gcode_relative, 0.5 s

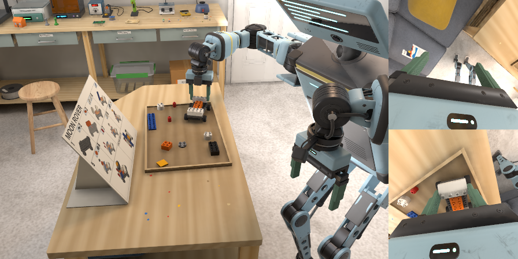R 333 -547 891, 0 0 -100, -76 65 0, 63. L 497 283 1080, 0 0 -100, 0 -100 0, 110. Camera 1013 703 1628, -39 -75 -54, -88 47 -2

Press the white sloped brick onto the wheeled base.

T1 G91 G1 X2.9 Y3.0 Z-9.2 A0.0 B0.0 C0.0 S52.5
